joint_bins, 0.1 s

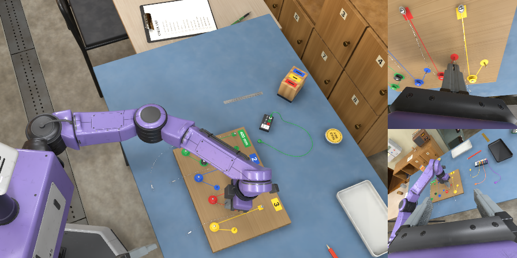R joints 158 62 71 119 99 72 27, 429 -125 1242, 61 52 -60, 40 -85 -34, 94. L joints 89 19 95 51 47 132 -14, 602 157 898, -24 -1 -97, 3 -100 1, 2. Torso joints 668. Camera 497 -283 2142, -2 49 -87, 100 8 2

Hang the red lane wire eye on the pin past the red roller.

128 128 128 128 128 128 128 255 127 128 128 127 128 127 128 0 128
